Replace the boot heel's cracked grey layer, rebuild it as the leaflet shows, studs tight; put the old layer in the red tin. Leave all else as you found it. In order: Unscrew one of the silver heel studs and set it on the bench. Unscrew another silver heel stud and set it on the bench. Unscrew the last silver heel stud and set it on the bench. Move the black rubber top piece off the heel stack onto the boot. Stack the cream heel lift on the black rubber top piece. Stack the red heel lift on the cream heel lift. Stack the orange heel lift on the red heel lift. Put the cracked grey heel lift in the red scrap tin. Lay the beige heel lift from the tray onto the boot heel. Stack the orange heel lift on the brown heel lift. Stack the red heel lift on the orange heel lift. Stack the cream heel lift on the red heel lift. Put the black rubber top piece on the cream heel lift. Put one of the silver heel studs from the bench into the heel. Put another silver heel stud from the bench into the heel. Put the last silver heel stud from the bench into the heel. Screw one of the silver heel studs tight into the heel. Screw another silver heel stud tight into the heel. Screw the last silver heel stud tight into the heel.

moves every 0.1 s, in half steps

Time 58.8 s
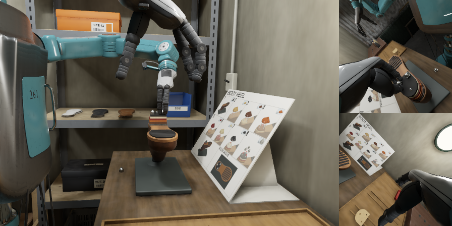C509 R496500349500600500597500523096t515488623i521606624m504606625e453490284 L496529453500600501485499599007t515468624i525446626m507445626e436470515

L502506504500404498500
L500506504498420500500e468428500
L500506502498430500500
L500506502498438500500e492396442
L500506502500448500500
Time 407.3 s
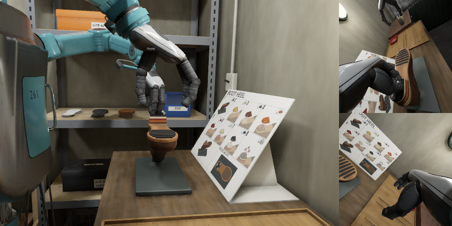C509 R498512370500600500599500514069t515505624i521589626m504589625e465475294 L487529453500600501443499582007t514466625i524443625m506443625e426467523

L502502498498590500500e537588488
L500502496498604500500
L500502496498612502500
L500502496498614502500e571518427
L500502496498614500500
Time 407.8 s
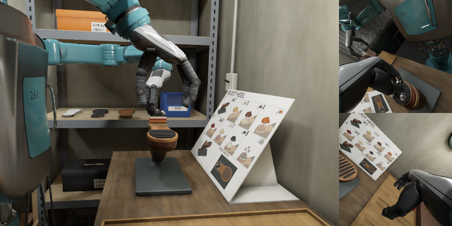C509 R498512370500600500599500514069t515505624i521589626m504589625e465475294 L487529453500600500531500595007t514465625i524443625m506443625e440481513

L498500496500602500500t500492498i499503499m500503499e559494420
L498498496500548500500t500498500i500501500m500501500
L498494496500488500500t500501500i500499500m500499500
L498494498500438500500i500499500m500498500e465492548
L500496498500408500500t500501499i500498500m500497500
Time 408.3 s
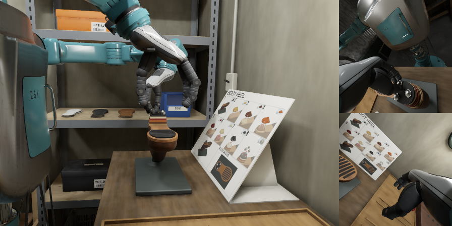C509 R498512370500600500599500514069t515505624i521589626m504589625e465475294 L487528452500600500551499586011t514468625i524442626m506442625e443480508

L500500500500396500500t500501499i500497500m500497500
L500500500498394500500t501504499i500494500m500495500e434476564
L500498500498396500500
L500498500498400498500t501502500i500497500e448450535
L500500500498410498500t501500500
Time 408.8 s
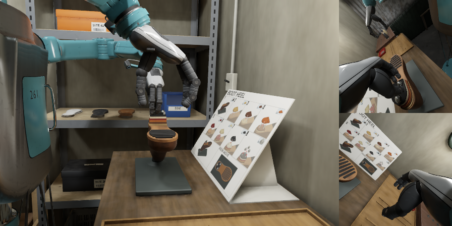C509 R498512370500600500599500514069t515505624i521589626m504589625e465475294 L487528452500600501460499592020t514472624i524436626m506437625e428472523

L500498500498418500500
L500498500498422500500
L498500500500424500500t500499500e500484496
L500500500500422500500
L502500500500416500500
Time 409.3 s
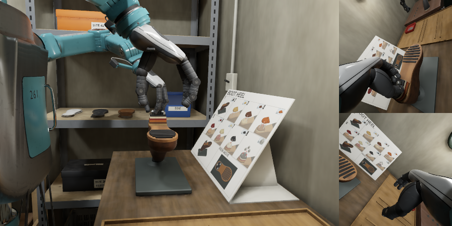C509 R498512370500600500599500514069t515505624i521589626m504589625e465474294 L487528452499600500410499543020t515471624i524436626m506436625e426465523

L502500500500404498500
L504500504500396498500e556480440
L502502504500394500500m500498501
L500500502500394500500
L500500500500394500500e561494416
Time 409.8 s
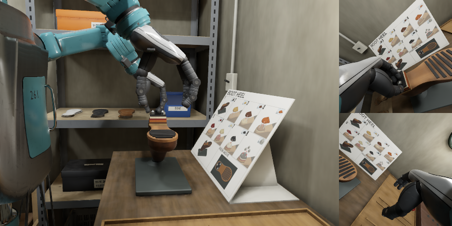C509 R498512370500600500599500514069t515505624i521589626m504589625e465475294 L487528453500600500411500454019t515470624i524436625m506436625e440461508

L500500498500394500500i499500500
L498502498502394502500e544486411
L498502500500394502500e532476414
L498502500500394502500m499500500e525484424
L498502500500410500500t500495500i500505500m500506500e518492441
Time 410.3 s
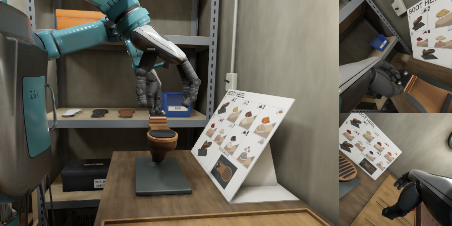C509 R498512370500600500599500514069t515505624i521589626m504589625e465474294 L487528453500600500488500401019t515470624i523436625m506435626e450458487

L500506498500436500500
L502506500500464500500i500505500m500506500
L500506500500486500500t500501500i500506500m500506500
Li500501500m500506500
Lt501498499i500502499m500501499
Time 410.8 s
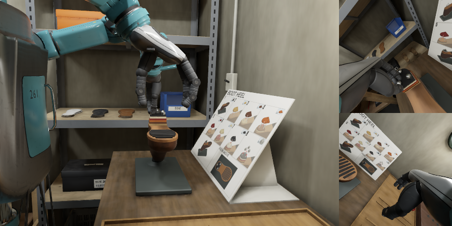C509 R498512370500600500599500514069t515505624i521589626m504589625e465474294 L487529453500600500521500402011t514468625i524442626m506443626e452459482

Lt501492498i500502498m500501498
L502502498500526500500t501488497i499504498m500503497
L502502500500570500500t501488497i499505498
L500502502500602500500t501490497m499505498e475472542
L502502502500612500500
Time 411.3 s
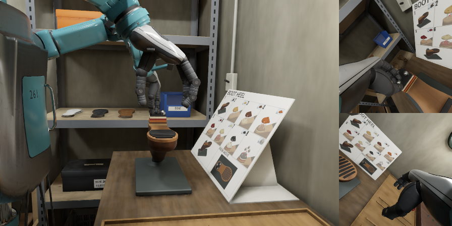C509 R498512370500600500599500514069t515505624i521589626m504589625e465475294 L487529453500600500477500403008t515466624i524442625m507443625e449456487

L502502502500612502500i499505499
L502502500498612502500m500503499e453490583
L502502500498612500500
L502502500498614500500e440508588
L502502500500612500500
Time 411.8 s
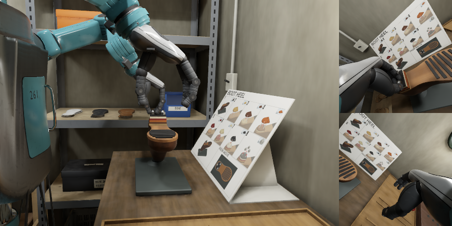C509 R498512370500600500599500514069t515505624i521589626m504589625e465475294 L487529453499600500405500469007t516466624i524442625m506444625e436454508

L500502498500610500500
L500502498498602500500e449510551
L500504498498586502500t498491497
L502504496498572502500i499507497
L502504496498566502500
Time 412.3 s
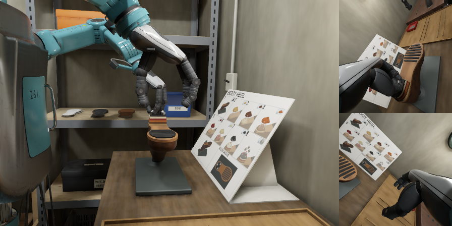C509 R498512370500600500599500514069t515505624i521589626m504589625e465475294 L487529453500600501414499552007t516465624i524442625m506444625e425456520

L502502498498566502500i499505498e501540516
L502502498498568500500e509572519
Re500498502 L500502498498570500500e515588515
L500502498500580502500e528596500
L500502498500594502500
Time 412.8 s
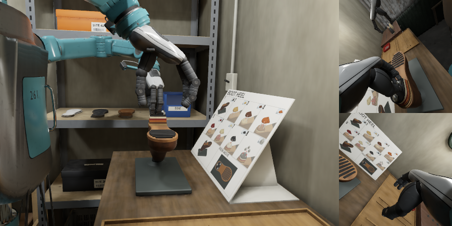C509 R498512370500600500599500514069t515505624i521589626m504589625e465474294 L487529453501600501463499593007t514466624i524443625m506444625e428474523

L500502498498606502500
L500502498498612502500
L500502498500614502500
L498502496500614502500i499504499e570502411
L498498496500576502500t500496499i500502499m500502499
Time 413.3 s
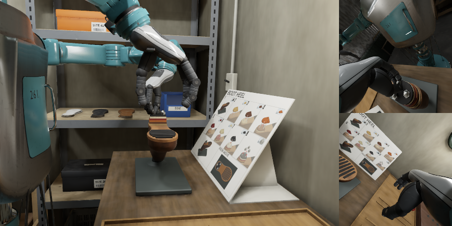C509 R498512370500600500599500514069t515505624i521589626m504589625e465474294 L487529453501600500550500587007t515466624i524443625m506444625e445482507

L498494496500516502500t499500500i500500499m500499500
L498494498500456502500t500501500i500499500e476492534
L500496500502414502500t499501500i500498500m500498500
L500498500502392500500t500501499i500497500m500497500
L500498500500386500500t500502500i500497500m500496500e429480573
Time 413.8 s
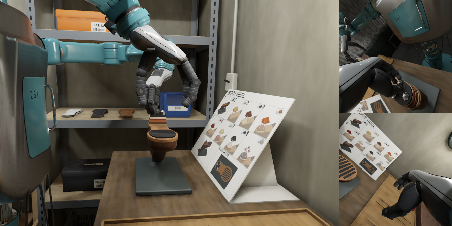C509 R498512370500600500599500514069t515505624i521589626m504589625e465474294 L488529452500600501522498598012t514469624i524441625m506442625e438480515

L498498500498392500500t500503499m500497500
L500498500498402500500t500501500i500498500m500496500e446458540
L500500500498410500500i500498500
L500500500498418500500t501500501i500498501e471444510
L500500500498422500500
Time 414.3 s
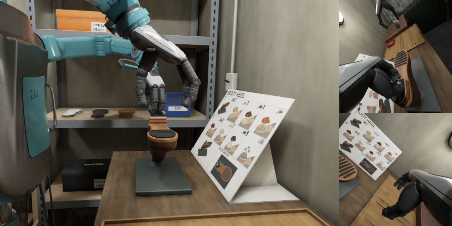C509 R498512370500600500599500514069t515505624i521589626m504589625e465474294 L487529452500600501439499579018t514470624i524437625m506437625e426469524

L500500500500422500500m500499500e496474496
L500500500500418500500e510514497
L502498500500412498500e527532490
L502498502500404498500
L504500504500394498500
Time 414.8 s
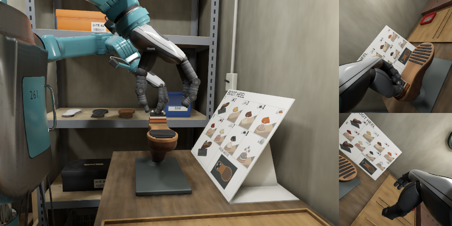C509 R498512370500600500599500514069t515505624i521589626m504589625e465474294 L487528452500600500401500513019t515471624i524436626m506437624e430469521

L504504502500404500500t500495500i500506500m500503501
L502508500500430500500e547492451
L498508500502460500500t500495500i500506500m500504500e526492470
L498504500502484500500t500501500i500506500m500505500
Li500502500m500505500
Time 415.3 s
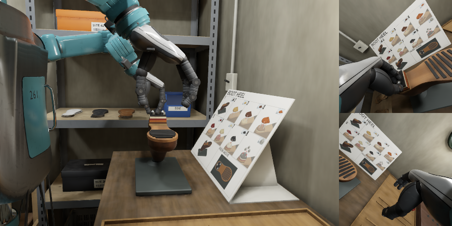C509 R498512370500600500599500514069t515505624i521589626m504589625e465474294 L487529452501600500408501460011t515468625i524442626m506441625e440467511

Lm500505500
Lt501494499i499504499m500500499
L498504500500524502500t501488497i499506498m500502498
L498504500500566502500t502483495i498508497m500504497
L500504500498598502500t502483495i498509497m500506497e438514566
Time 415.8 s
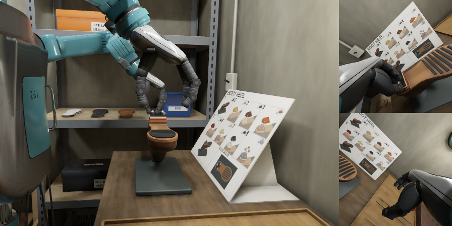C509 R498512370500600500599500514069t515505624i521589626m504589625e465474294 L487529452500600501404500471008t515467624i524444626m506443625e436468515

L500504500498606502500i498509497m499506497
Re502500500 L500504498498602502500e451504541
L500506496500594500500t498486495i497511496m500504498
L500506496498586500500
L500504498498582500500
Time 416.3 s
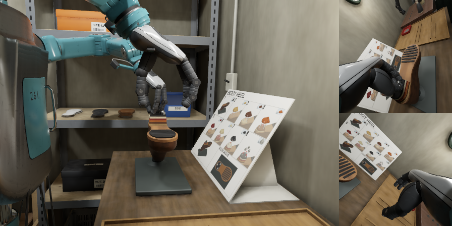C509 R498512370500600500599500514069t515505624i521589626m504589625e465474294 L487529453500600501421499562006t516466624i524445626m506444624e425470524

L500504498498582500500
L500504498498584500500e525548488
L500504498498594502500
L500504498498604500500
L500504498498610500500
